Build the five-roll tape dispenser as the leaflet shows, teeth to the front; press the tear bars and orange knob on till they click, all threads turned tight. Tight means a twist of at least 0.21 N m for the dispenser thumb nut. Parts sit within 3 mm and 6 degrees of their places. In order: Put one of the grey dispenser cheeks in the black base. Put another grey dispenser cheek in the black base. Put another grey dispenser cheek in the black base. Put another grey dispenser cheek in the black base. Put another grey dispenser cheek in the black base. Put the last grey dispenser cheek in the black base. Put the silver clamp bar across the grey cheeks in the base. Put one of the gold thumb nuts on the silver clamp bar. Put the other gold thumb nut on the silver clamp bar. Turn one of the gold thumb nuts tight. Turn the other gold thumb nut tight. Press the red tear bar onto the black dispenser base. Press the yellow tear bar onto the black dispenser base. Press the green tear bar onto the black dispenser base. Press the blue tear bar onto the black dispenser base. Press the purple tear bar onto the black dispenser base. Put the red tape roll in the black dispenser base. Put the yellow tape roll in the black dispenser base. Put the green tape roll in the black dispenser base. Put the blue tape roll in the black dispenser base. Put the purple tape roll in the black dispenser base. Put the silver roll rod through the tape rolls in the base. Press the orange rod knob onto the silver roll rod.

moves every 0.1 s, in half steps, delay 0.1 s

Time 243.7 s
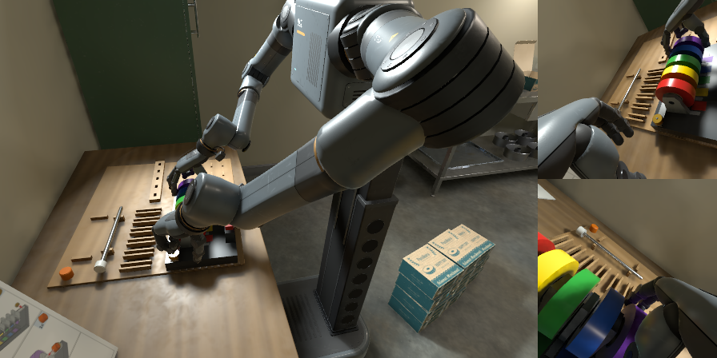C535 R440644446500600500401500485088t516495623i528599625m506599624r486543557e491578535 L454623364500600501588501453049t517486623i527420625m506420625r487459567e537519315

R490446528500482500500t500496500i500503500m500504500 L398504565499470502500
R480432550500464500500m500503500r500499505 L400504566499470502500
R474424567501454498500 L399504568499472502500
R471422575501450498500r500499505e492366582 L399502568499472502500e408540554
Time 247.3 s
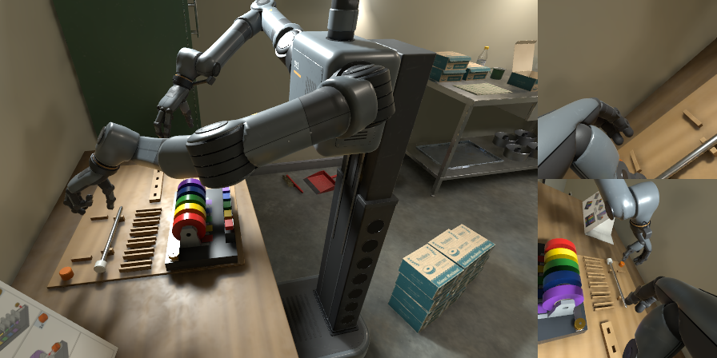C535 R427607478499600500441500419096t516491623i529602625m506603624r487540566e498531561 L388629406500600501599500516050t517486623i527420625m506420625r487459567e482560354

Re509520499 Le500516494
Re509522499 Le500516494
R500500500502500501500e509524499 Le500518494
R500500500e509526499 Le499518496
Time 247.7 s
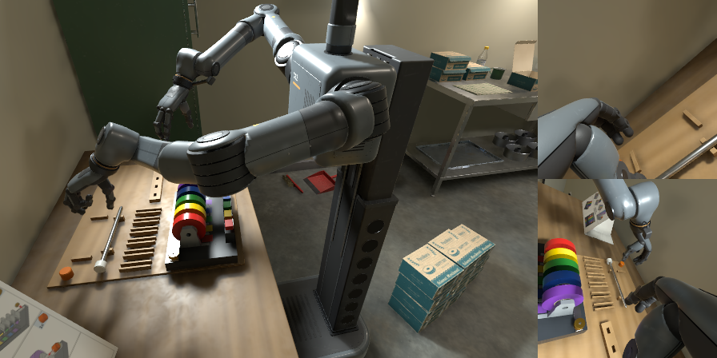C535 R427607478499600500441500419096t516491623i529602625m506603624r487540566e500536561 L388629406500600501599500516050t517486623i527420625m506420625r487459567e482564352

Re509528499 Le499520496
Re509530499 Le501520496
R500500500e509532499 Le501520496
Re507534498 L500500500e501522498
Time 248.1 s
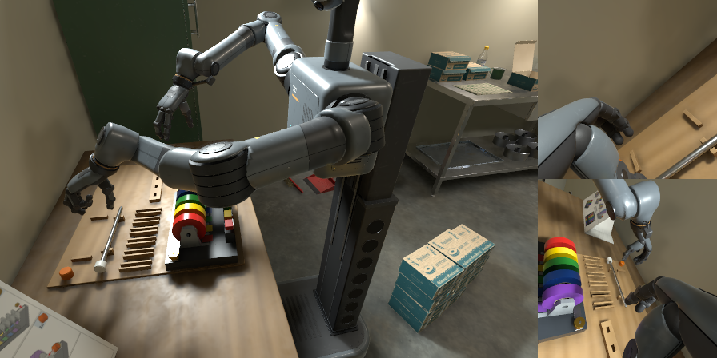C535 R427607478499600501441500419096t516491623i529602625m506603624r487540566e502542560 L388629406500600501599500516050t517487623i527420625m506420625r487459567e482568351

R499500502e507534498 Le501522498
Re506534500 Le501522498
Re504536499 Le501522498
Re503532499 Le500518500
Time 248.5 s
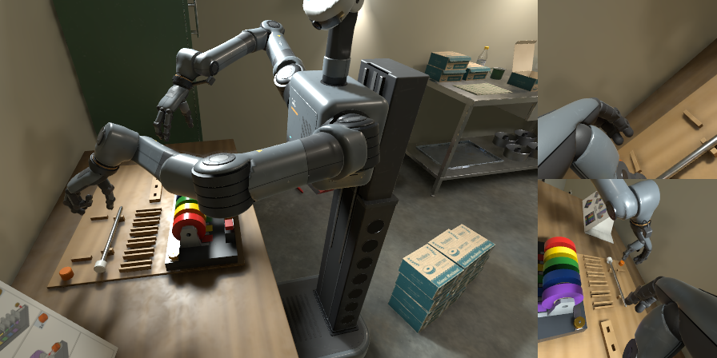C535 R427607478499600501441500419096t516491623i529602625m506603624r487540566e504549560 L388629406500600501599500516050t517487623i527420625m506420625r487459567e483573351

R501502498e500524500 Le500514500
Re500520500 Le500512500
Re500518500 Le500512500
Re500516500 L500502500e500510500
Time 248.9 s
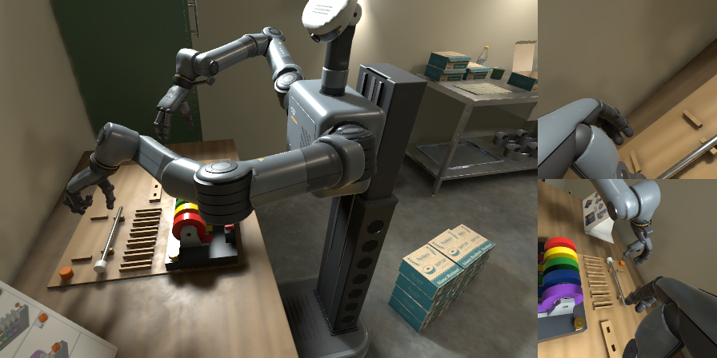C535 R427607478499600501441500419096t516491623i529602625m506603624r487540566e505555560 L388629406500600501599500516050t517487623i527420625m506420625r487459567e483576350

Le499504502
R499502502
hold
hold
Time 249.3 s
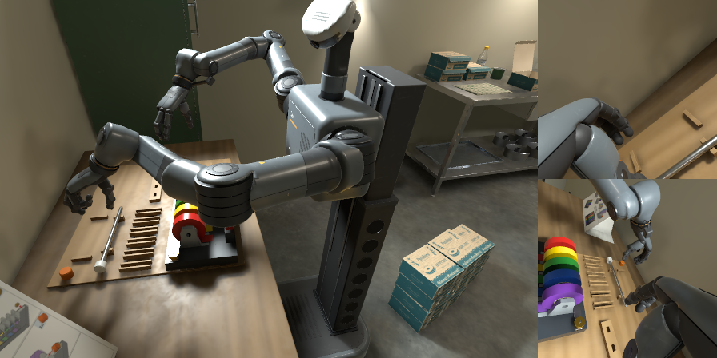C535 R427607478499600501441500419096t516491623i529602625m506603624r487540566e505558560 L388629406500600501599500516050t517486623i527420625m506420625r487459567e483577350

hold
L500514500t500497500i500502500m500503500
L500528500t500491500i499508500m500508500
L502552501t500498500i500502500m500502500
L503572499t501487498i500506499m500506498r500500499
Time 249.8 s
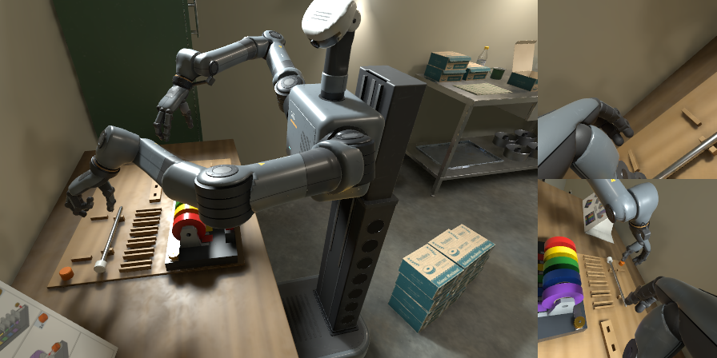C535 R427608478499600501441500419096t516491623i529602625m506603624r487540566e505558560 L388632406500600501599500516044t517484623i526422625m506423625r487459567e483579351

R501500498 L503582499t500499500i500503500m500503500r500501500
L502578501t500497500i500505500m500505500e501534504
L502560501t499499501i500504501m500504501e501524504
L502536501t500487498i499507499m500506498r500500499e499514504
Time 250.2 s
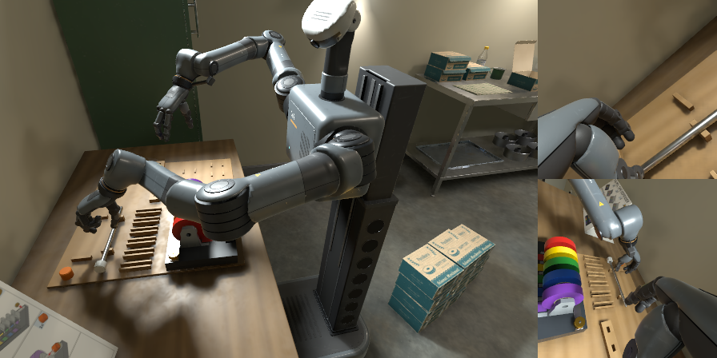C535 R427607478499600501441500419096t516491623i529602625m506603624r487540566e505558560 L388649406500600501599500516033t517478623i526428625m506428625r487460567e482587351

L502516501t503470490i499515496m500514495r500500497
Lt500499500i500502500m500501500r500499500
Lt499511503i500495501m500495502
Lm500492503r500500502
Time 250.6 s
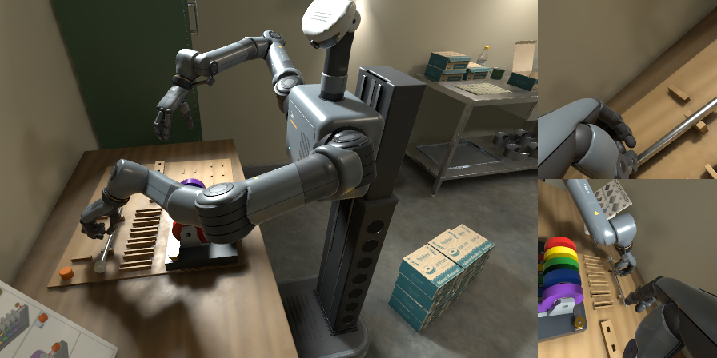C535 R427607478499600501441500419096t516491623i529602625m506603624r487540566e505558560 L388653406500600501599500516009t518462620i525437624m506437623r487460565e482588352

L500502500t499503502i500501501m500501501
L500510500t500495500m500505500
L503520499t500493500i500505500
L503526497t500494500i499507500m500505500
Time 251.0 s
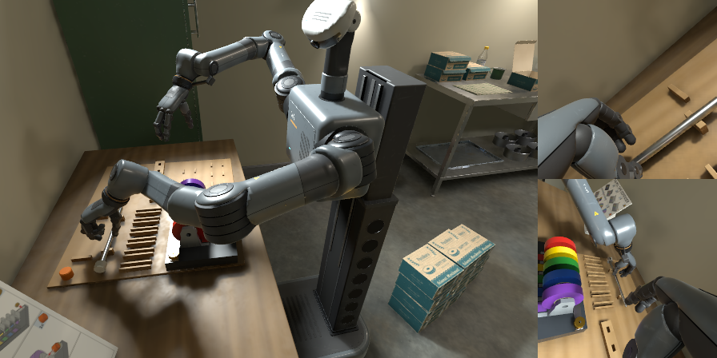C535 R427608478499600501441500419096t516491623i529602625m506603624r487540566e505558560 L388654406500600501599500516021t517471624i525434625m506434625r487460567e482589352

L503524499t500495500i499507500m500505500
R500500500 L500512500t500495500i499506500m500505500
L500504500t500500499m500505500
Lt500498499i500503499m500501500
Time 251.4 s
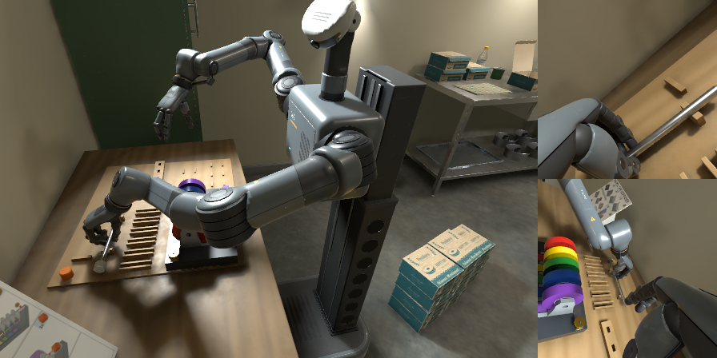C535 R427608478499600501441500419096t516491623i529602625m506603624r487540566e505558560 L389659406500600501599500516009t517466624i525441626m506440625r487460567e482591352

Lt501487496i499508497m500504498r500500498
Lt503476491i499512495m500508495r500500497
Lt504470487i499515494m500512494r500500497
Lr500500497
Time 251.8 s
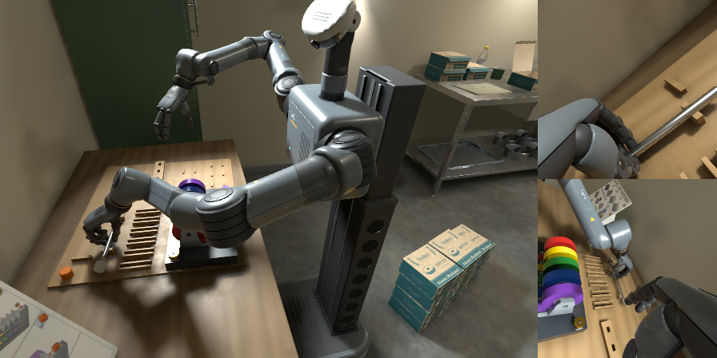C535 R427608478499600501441500419096t516491623i529602625m506603624r487540566e505558560 L389659406500600501599500516007t516465623i524442625m506442624r487460565e482591352

Lt504472488r500500497
Li499516494m500512494r500500497
L500496500r500500497
L500482500
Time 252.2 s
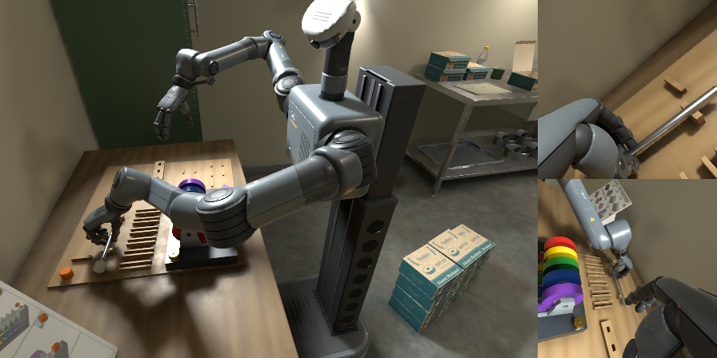C535 R427608478499600501441500419096t516491623i529602625m506603624r487540566e505558560 L389659406500600501599500516006t516464623i524442625m506442624r487460561e482592352

L500460500r500499497
L500432500
L501408498e504452489
L500396500t505473488r500499499e502446490
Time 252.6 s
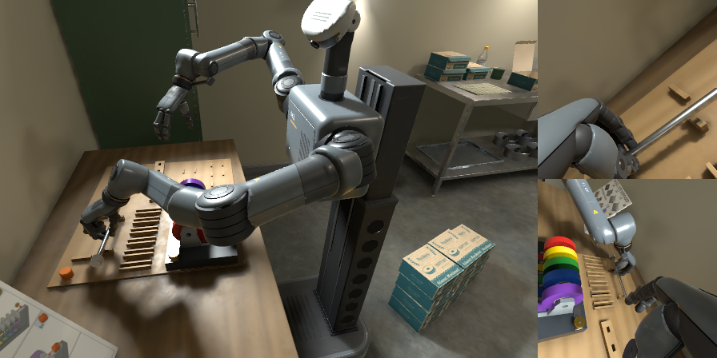C535 R427608478499600501441500419096t516491623i529602625m506603624r487540566e505558560 L389651406500600501599500516006t516464623i524442625m506442624r487459558e483588351

L501396498e505446493
L506398494501500498500
L517400487501500496500r500499499
L543418469502500490500
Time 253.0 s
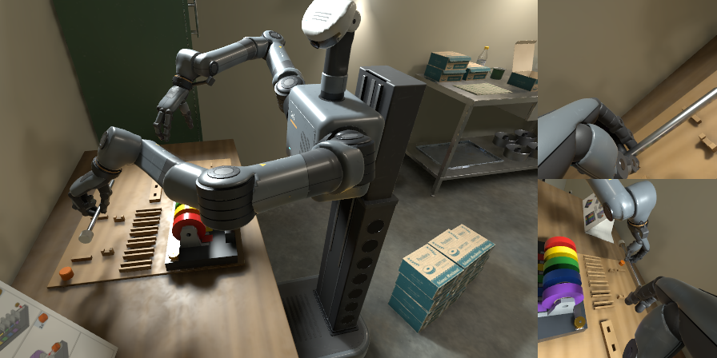C535 R427608478499600501441500419096t516491623i529602625m506603624r487540566e505558560 L389629406500600501599500516006t516464623i524442625m506442624r487458557e484577349

L569442451501500485500
L585470435502500482500e559472436
L592490429503500480500e566478437
L594500428504500478500e571488439
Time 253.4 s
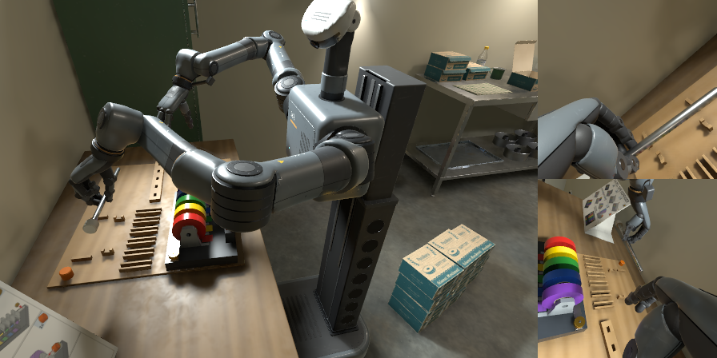C535 R427608478499600501441500419096t516491623i529602625m506603624r487540566e505558560 L403615396509600502598491515006t516464623i524442625m506442624r486457556e493569338

L596502428504500478500e575488444
L596504428502500477500e580486450
L596502428502500477500e581486457
L596502428504500478500e586486463
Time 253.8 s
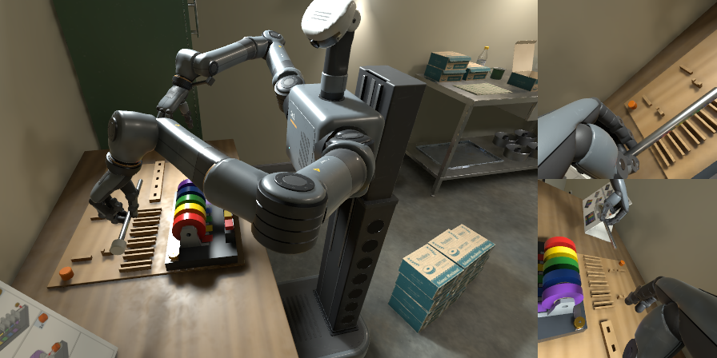C535 R427608478499600501441500419096t516491623i529602625m506603624r487540566e505558560 L424615381523597505596476515006t516464623i524442625m506442624r486457556e510566326

L596504428504498478500e587486470
L594516430503500480500e587490476
L584532437502500482500e578492484
L562560452502500484500
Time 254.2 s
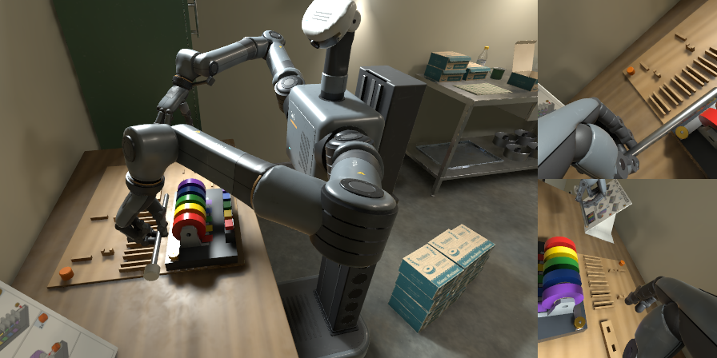C535 R427608478499600501441500419096t516491623i529602625m506603624r487540566e505558560 L445617366537593507592462514006t516464623i524442625m506442624r486457556e529563319

L539588469
L518600485500500494500
L506596496
L502576501
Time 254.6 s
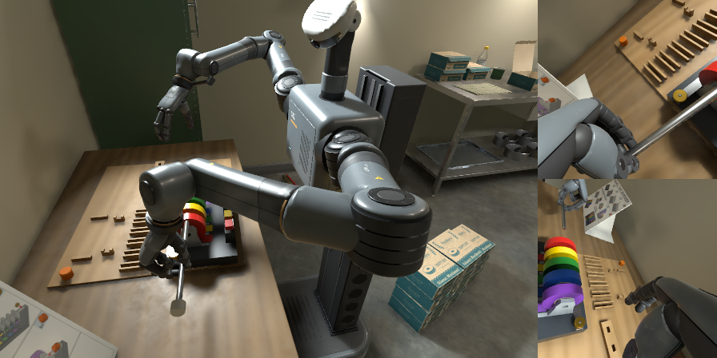C535 R427608478499600501441500419096t516491623i529602625m506603624r487540566e505558560 L455633358544589508588455514006t516464623i524442625m506442624r486457556e536566317

L501548503
L502522501
L500506500
hold
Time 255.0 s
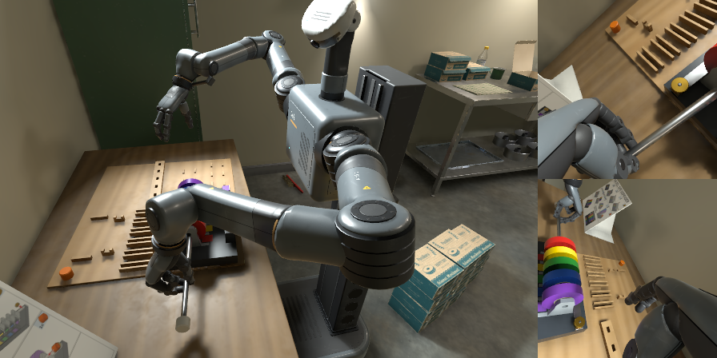C535 R427608478499600501441500419096t516491623i529602625m506603624r487540566e505558560 L455645358545589508588455514006t516464623i524442625m506442624r486457556e534570317

hold
hold
L499500502500498500500
L496500505502496501500
L495500507
